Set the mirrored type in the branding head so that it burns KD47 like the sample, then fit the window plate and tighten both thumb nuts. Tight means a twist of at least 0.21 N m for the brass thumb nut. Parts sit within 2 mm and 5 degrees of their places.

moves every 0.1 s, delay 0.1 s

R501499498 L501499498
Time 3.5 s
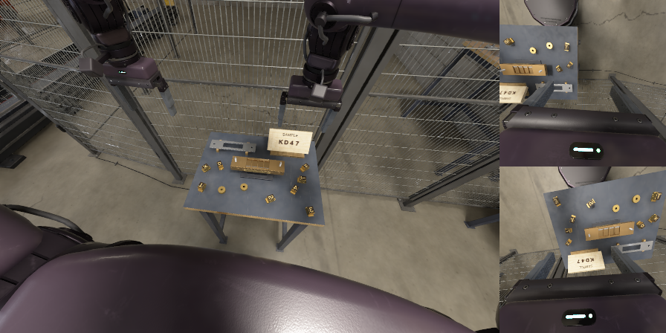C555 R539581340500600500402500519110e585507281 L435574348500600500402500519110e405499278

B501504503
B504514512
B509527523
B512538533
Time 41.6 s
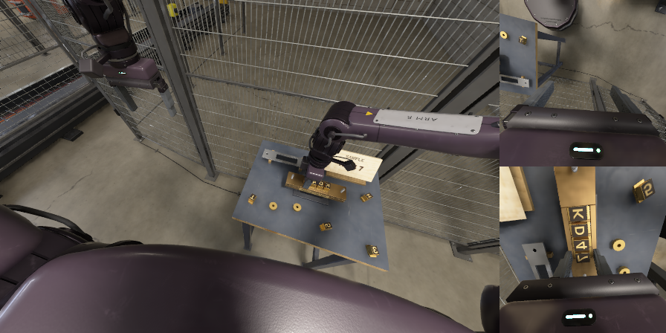C555 R557639328500600499468499405040e605539282 L435574348500600500402500519110e404499279

R500499498
R500495498
R500489500
R498486505
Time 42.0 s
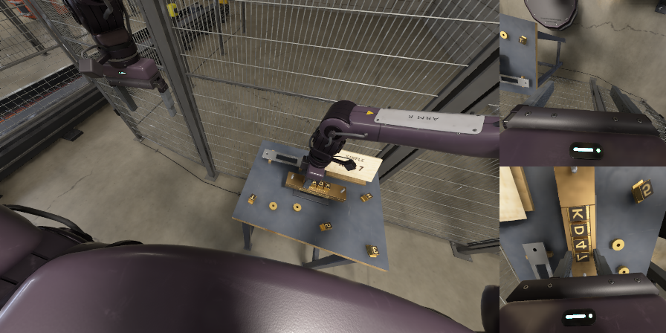C555 R557638328500600499468499405040e606539282 L435574348500600500402500519110e404499279

R496486511501500500526
R493487523e481492512
R488490534
R484495546500501500500
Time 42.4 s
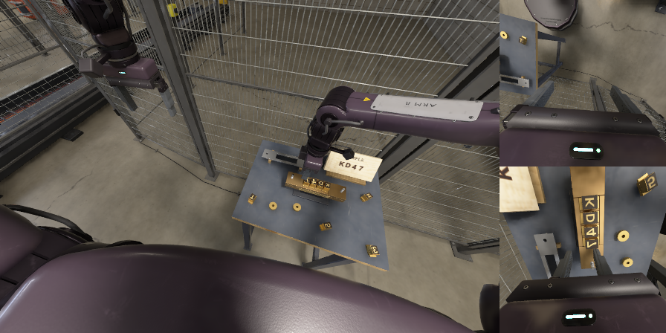C555 R554632337500600500468500405040e602536285 L435574348500600500402500519110e404499279

R482502553
R483514548
R486524539
R492528526
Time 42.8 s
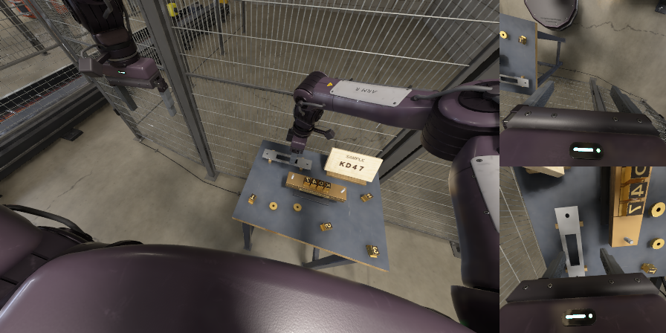C555 R547636358500600499468499405066e583539295 L435574348500600500402500519110e405499278

R496527515
R499521505
R501513500
hold
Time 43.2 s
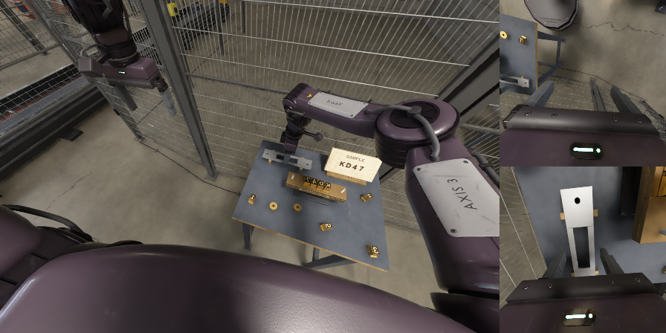C555 R544646364500600499468500405066e570549298 L435574347500600500402500519110e404498278

hold
hold
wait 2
R501500498
hold
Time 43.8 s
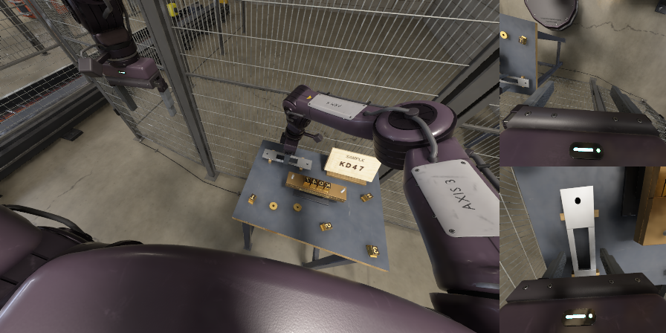C555 R544647364500600500468500405066e570550298 L435574347500600500402500519110e404499278

R501501497
R501504497
R501507498
R501508498
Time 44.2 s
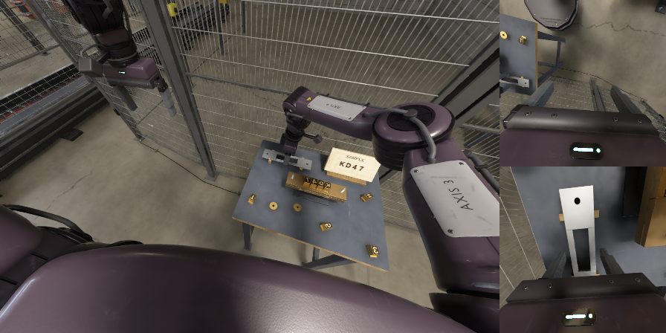C555 R545648364500600500468500405066e570550299 L435574347500600500402500519110e404499278

R500506498500500500460
R501504497500500500460
R501501497501500500460
hold
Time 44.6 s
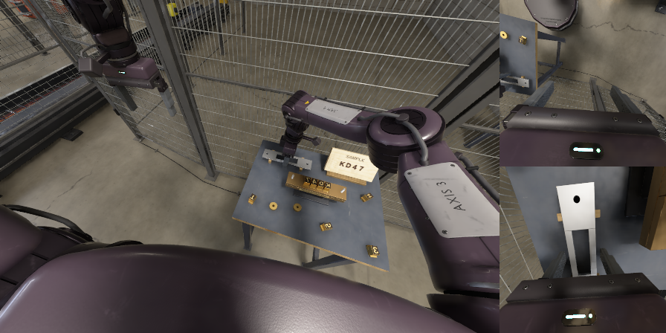C555 R545651364500600500468500405063e568553298 L435574347500600500402500519110e405499278

R501499498500500500460
R501499498500500500490
R501499498500500500490
R501499498500500500490
hold
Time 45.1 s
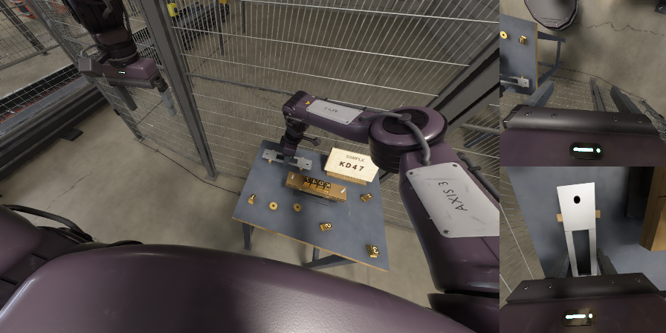C555 R544651364500600500468501405052e569552298 L435574347500600500402500519110e404499278

hold
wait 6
R503488493
R506476487e518480497
R512467479e530471493
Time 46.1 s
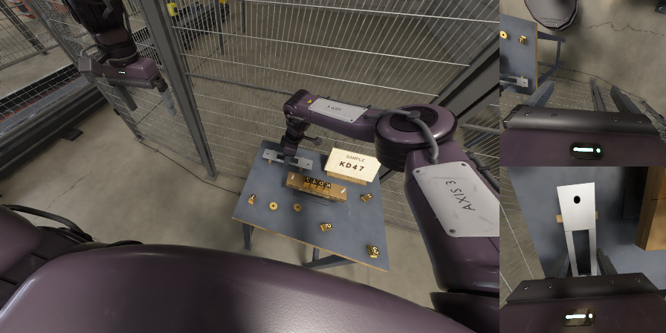C555 R545648362501600500468501405052e571551298 L435574347500600500402500519110e405498278

R517464470e537473488
R522465461499500501500e545476481
R525470453e548480475
R526478451e546486472
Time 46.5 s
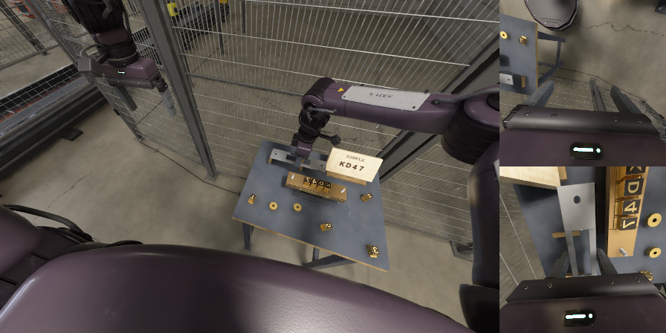C555 R553634349500600500468500405052e589539292 L435574347500600500402500519110e404499278

R526486452e540490471
R522492458
R518497466499499500500
R512501477
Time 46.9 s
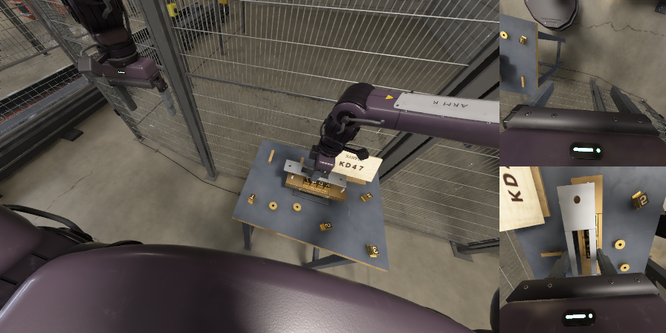C555 R563629330500600500468500405052e608534279 L435574348500600500402500519110e404499278

R507504486
R503505493
R501505497
hold
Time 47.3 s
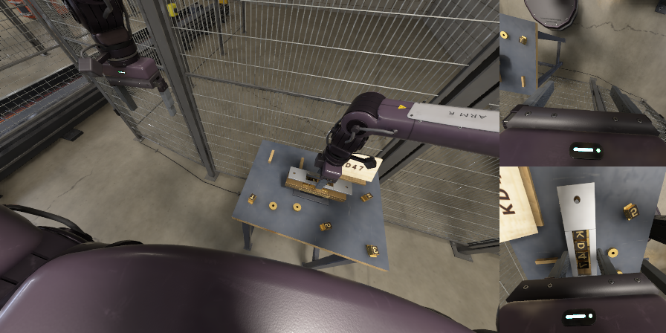C555 R565631325500600499469499405052e612535275 L435574348500600500402500519110e404499278

hold
hold
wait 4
R500499500
hold
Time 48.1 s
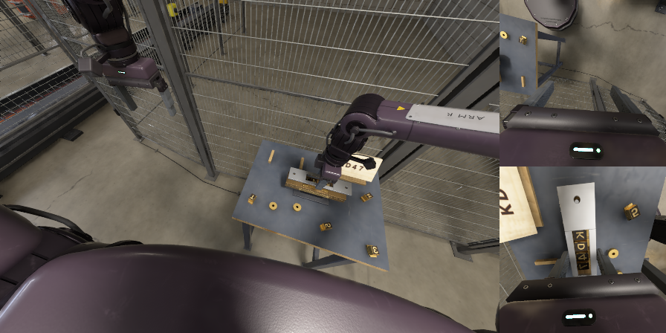C555 R566632325500600499468499405052e612535275 L435574348500600500402500519110e404499278

hold
hold
R500499499
R499500499
R499501499500501500500
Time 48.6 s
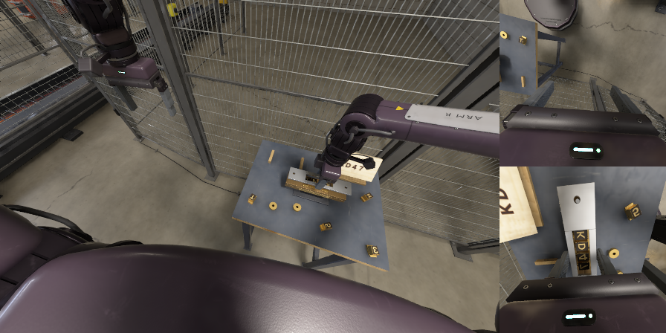C555 R565632325500600499468499405052e612535275 L435574348500600500402500519110e404499278

R500502499
R500503499
R500504499
R500504498
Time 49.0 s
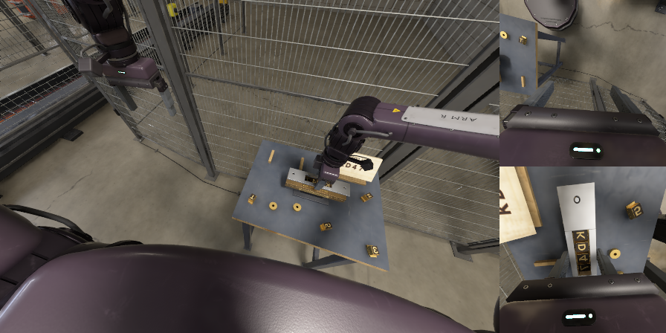C555 R565634325500600499468499405052e612536276 L435574348500600500402500519110e404499278

R501503498
R501503499
R500503499
R500503499
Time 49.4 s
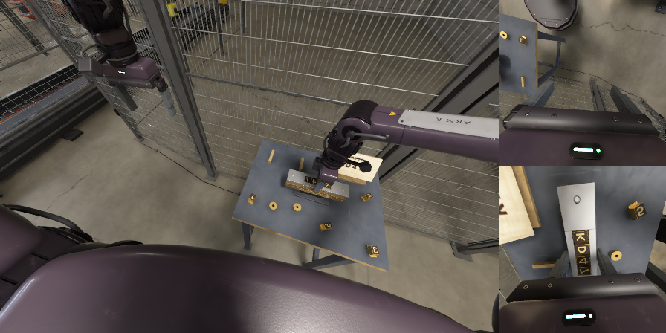C555 R565637325500600499468499405052e612537276 L435574348500600500402500519110e404499278

R500503499
R500503499
R500504498
R500502498
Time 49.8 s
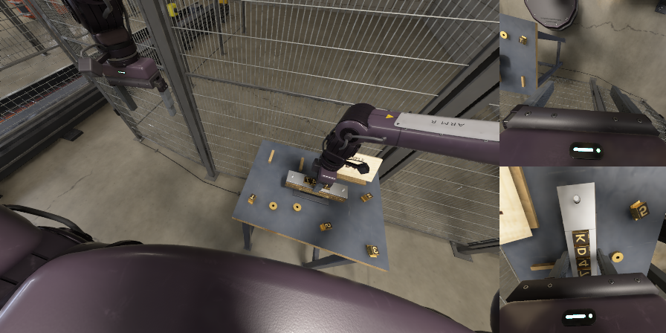C555 R565639325500600499468499405052e612539277 L435574348500600500402500519110e404499278

hold
R500499499
hold
hold
R500500499500500500514
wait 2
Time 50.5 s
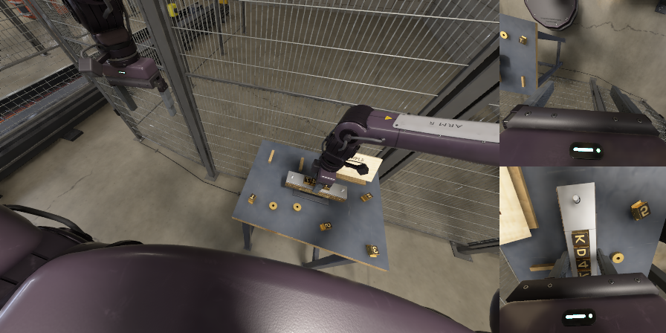C555 R565640326500600500468500405052e612539277 L435574348500600500402500519110e404499279

hold
hold
hold
R501496498
R501489498
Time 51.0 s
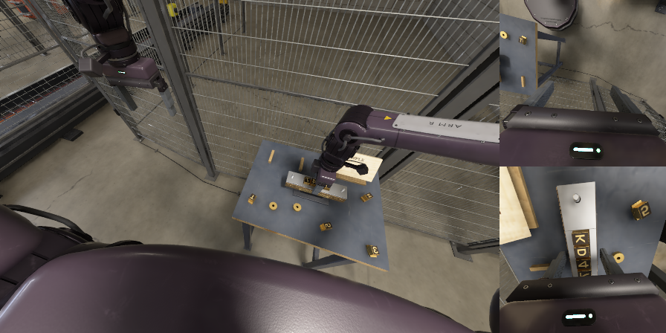C555 R565640325500600499468499405066e611539277 L435574348500600500402500519110e404499278

R499485499501498500500
R496485498501493500500e498490500
R491488495500486500478e496490502
R485492492500477500500e493493505
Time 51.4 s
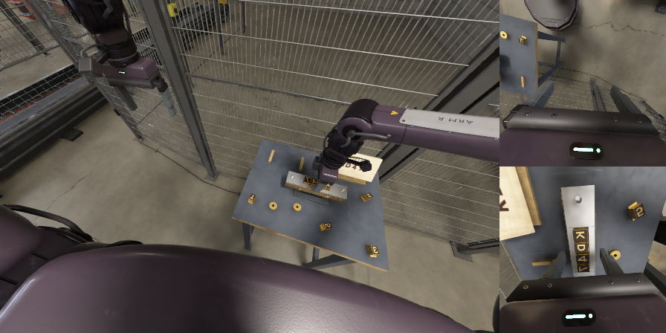C555 R564635325500600500472500404066e612536276 L435574348500600500402500519110e404499279

R478496490500467500500e490494508
R472498488500458500500e486492511
R469501486500453500500e483492513
R467504486500451500500e480494515
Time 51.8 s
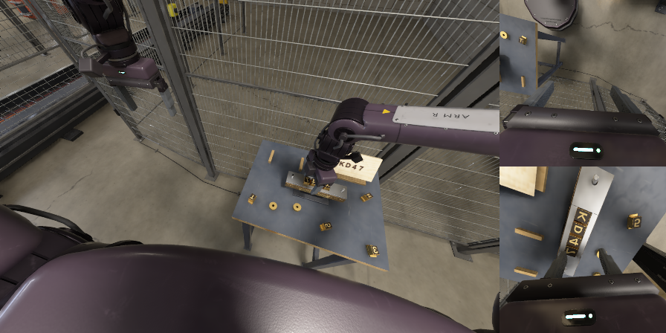C555 R555632321500600500520500402055e608533279 L435574348500600500402500519110e404499279

R467507486500449501500e479495515
R468509485500449501500e476495515
R468510485500450500500
R468512486500451500500
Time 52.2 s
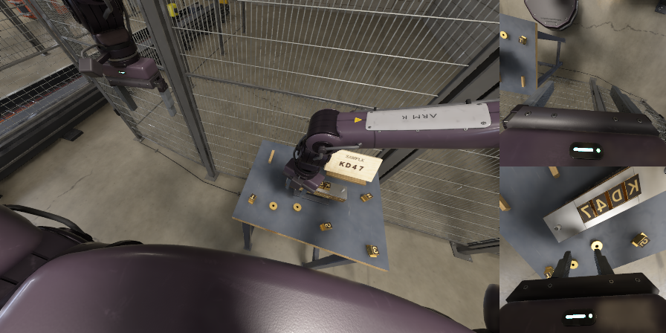C555 R541635315500600500583500444044e598530285 L435574348500600500402500519110e404499279

R471514487500456501500
R476515489500463501500
R483515492501473501500e480503509
R490514494501483500500
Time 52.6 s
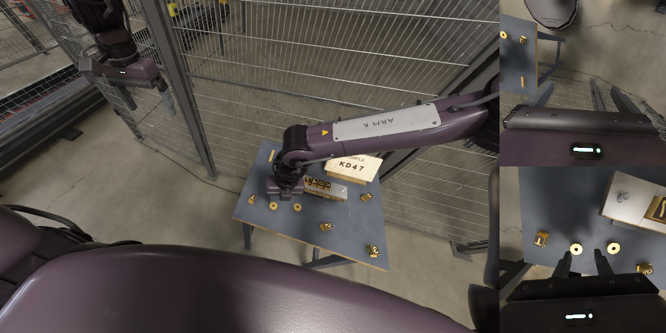C555 R528642310500600499600500507044e587530291 L435574348500600500402500519110e405499279

R496512496500491500500
R499510498
R500507499
hold
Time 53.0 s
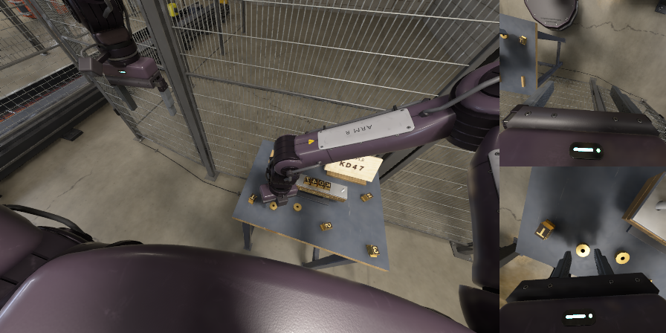C555 R525647309500600499597500524044e582532294 L435574348500600500402500519110e405498279

R501500499
hold
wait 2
R501503499
R501508499
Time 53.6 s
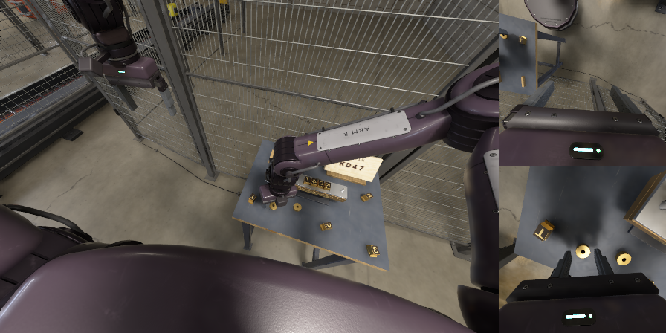C555 R525648309500600499597500524044e582533294 L435574348500600500402500519110e405498279

R501511498500499500500
R501511498500499500460
R501508499500500500460
R501504499500500500460
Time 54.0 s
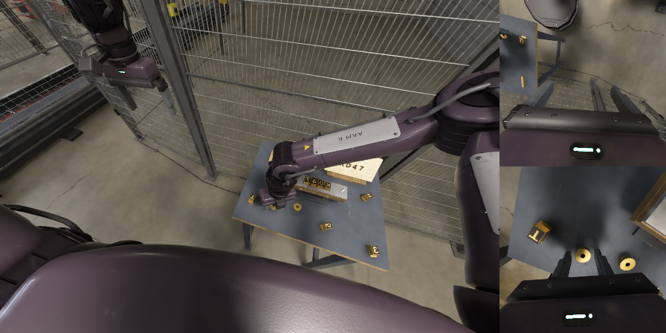C555 R525653309500600499597500525044e581536295 L435574348500600500402500519110e405498278

R501501499501500500460
hold
hold
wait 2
R501494499
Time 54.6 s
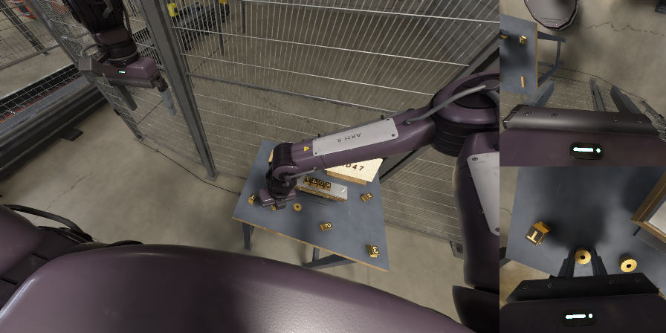C555 R525654309500600500597500525029e581537295 L435574348500600500402500519110e405498279

R501486499
R502480501500495500500
R504477503500489500500
R507474508500479500500
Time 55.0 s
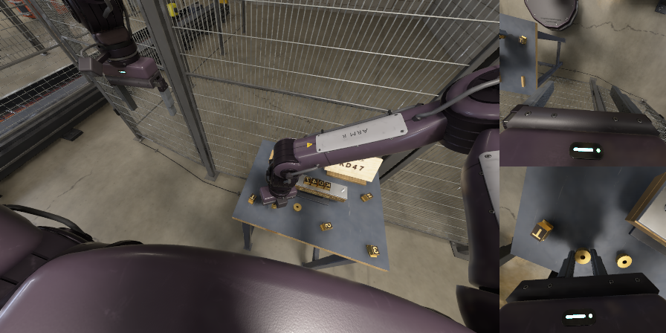C555 R526649309500600500596500528029e582533294 L435574348500600500402500519110e405498278

R511473512500469500500e502473491
R515473517500458500500e501471489
R518474520500450500500e499471488
R519477522499446500500e496474489
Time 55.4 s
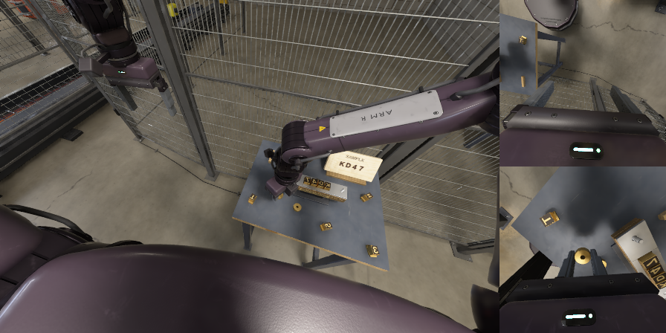C555 R530637315500600500574500568029e584522290 L435574348500600500402500519110e405499279

R519480523499444500500e494476490
R519486523500444501500e491482493
R518491522500447500500e491488496
R516496518501454500500e498500501
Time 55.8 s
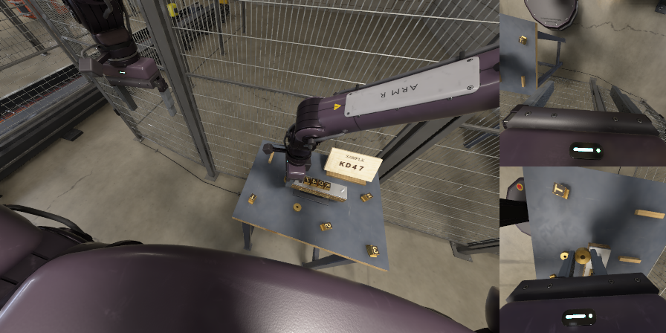C555 R538629325500600499499501600029e582511285 L435574348500600500402500519110e405499279

R513499514501463500500e507510504
R510503509500475500500e508514505
R506505505500485500500e505513505
R503505501500493500500e504512505
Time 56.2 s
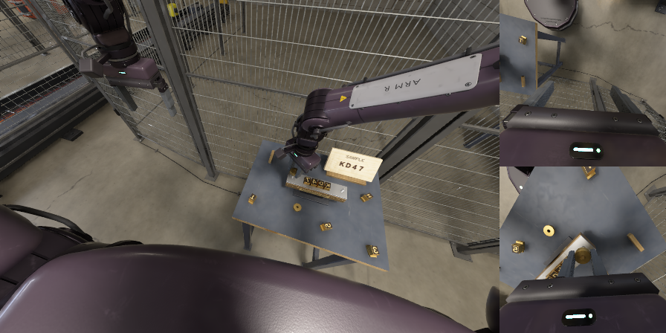C555 R543629332500600500446500584029e583513285 L435574348500600500402500519110e404499278

R501504499e503510505
R500503498e501507504
hold
hold
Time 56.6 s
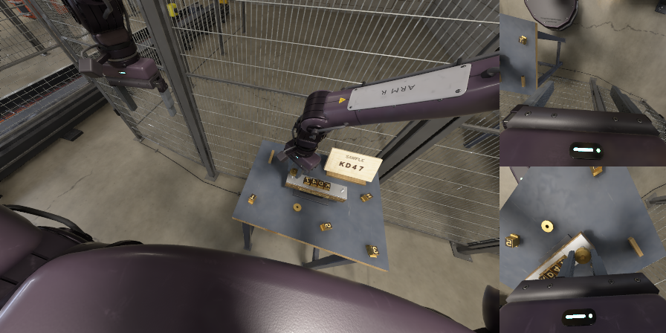C555 R544631333500600500441501580029e585517287 L435574348500600500402500519110e404499278

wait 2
R501500498
R501501498e502506502
R501503498e503509503
R501503499e503510503
